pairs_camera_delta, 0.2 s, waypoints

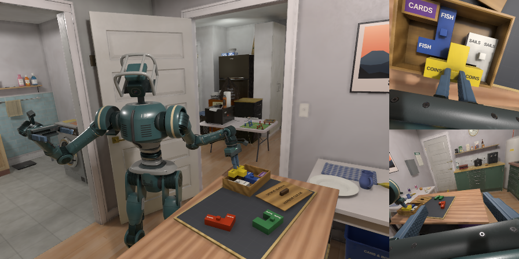R -587 24 1002, 91 13 -40, -42 23 -88, 110. L 243 214 1365, 21 97 12, -66 23 -72, 16. Base. Camera 685, -5 -96 -26

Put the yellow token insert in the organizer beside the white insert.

R: position x=+0 y=+0 z=+0 | L: position x=+1 y=+13 z=+3 rotation rx=-0.1 ry=+0.1 rz=-0.1 grip=-8 | base forward=+0 left=+0 turn_left=+0.0
